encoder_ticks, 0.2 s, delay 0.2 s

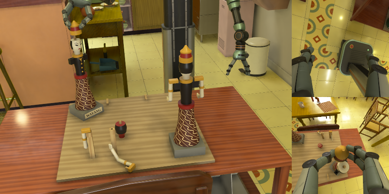R joints 44 38 73 26 -74 82, 705 -561 1237, 68 -22 -70, -14 -98 16, 25, tips 0 -20 145, 12 22 146, -12 23 147. L joints -40 17 72 56 -20 62, 107 339 679, 29 -13 -95, 16 -97 19, 126, tips 0 75 145, 12 -74 147, -12 -74 147. Torso joints 885. Base. Camera 1996 -422 1571, -88 8 -46, 12 99 -6
2544,2479,2875,2349,1205,2978,25,0,-20,145,12,22,146,-12,23,147,1591,2244,2864,2690,1818,2758,126,0,75,145,12,-74,147,-12,-74,147,885,0,0,2048

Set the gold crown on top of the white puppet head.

2496,2516,2926,2382,1202,2999,11,0,10,130,12,-2,136,-12,-5,135,1590,2244,2865,2691,1819,2758,126,0,75,145,12,-74,147,-12,-74,147,885,0,0,2048
